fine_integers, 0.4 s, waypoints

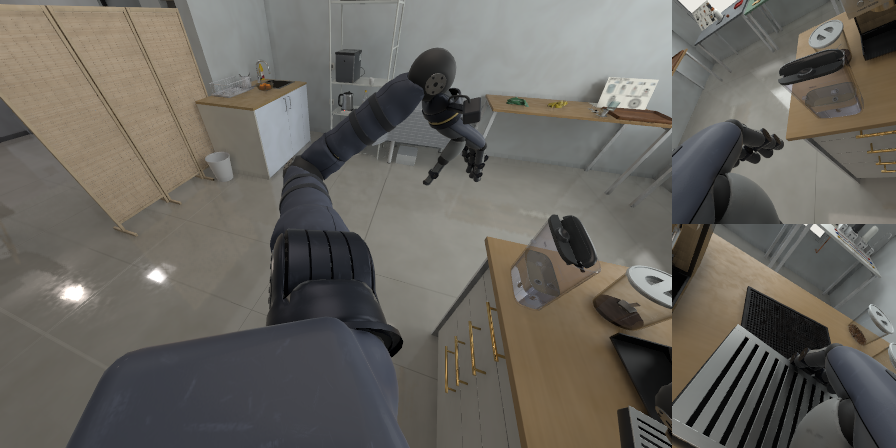R 546 -32 162, 4 -4 -100, 67 -74 6, 96, tips 15 -14 122, 22 112 122, 5 109 125, -12 109 121, -27 101 103. L 397 470 392, 0 0 -100, -100 0 0, 96, tips 15 12 123, 21 -106 124, 4 -106 125, -13 -107 122, -28 -104 102. Base. Head 80 43. Camera 63 83 660, 13 72 -68, 99 -17 0
54609,-3241,16179,28789,11161,275,9600,1489,-1436,12187,2169,11159,12171,451,10880,12482,-1221,10880,12118,-2748,10099,10348,39663,47021,39174,22209,-22214,41,9600,1501,1198,12309,2112,-10565,12424,394,-10619,12530,-1257,-10691,12154,-2815,-10437,10222,0,0,0,13991,7520

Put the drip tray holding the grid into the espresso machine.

54692,-3386,16212,28847,11041,284,9418,1075,62,12385,2092,9137,12759,439,9875,12585,-1142,9825,12368,-2756,10091,10352,39875,46750,39194,22205,-22221,-6,9600,1501,1196,12309,2112,-10563,12425,394,-10616,12531,-1257,-10692,12153,-2815,-10436,10223,-318,-1,486,13988,7520
